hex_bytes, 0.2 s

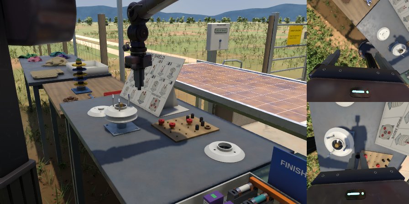R -60 257 1012, 1 100 0, 71 -1 71, 13. L -527 -4 1223, 0 100 0, 94 0 -34, 110. Base. Camera 440, 0 32 95, 100 0 0

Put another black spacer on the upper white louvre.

9605CD7AA800800800FFF8017FB802800800800000800800800
